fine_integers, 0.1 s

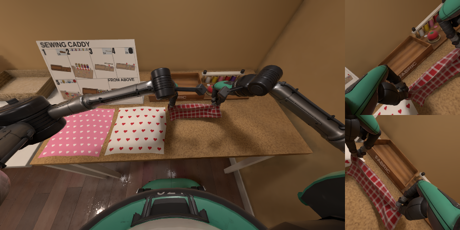R 456 -208 902, -1 0 -100, 95 30 0, 0, tips 12 40 124, 23 48 125, 2 49 126, -10 42 56, -22 42 51. L 458 -16 904, 1 0 -100, -99 13 -1, 0, tips 13 -37 125, 21 -48 125, 6 -49 126, -10 -43 56, -22 -42 51. Base. Camera 126 -3 1294, 57 -2 -82, -4 -100 0
45605,-20760,90234,-18588,-25268,33,0,1184,4013,12441,2260,4793,12493,165,4923,12588,-1035,4230,5613,-2172,4157,5089,45754,-1593,90429,-20735,23523,-45,0,1309,-3731,12541,2142,-4834,12501,621,-4914,12644,-1005,-4334,5567,-2202,-4213,5091,0,0,0

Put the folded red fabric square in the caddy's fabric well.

45710,-20871,90630,-18587,-25277,38,32,1754,6267,11487,2049,3708,12030,536,3705,11910,-1058,4261,5600,-2123,4132,5102,45756,-1526,90799,-20729,23524,-20,0,1756,-6386,11478,1970,-3565,11939,477,-3624,11896,-1043,-4292,5573,-2143,-4175,5097,3,1,1
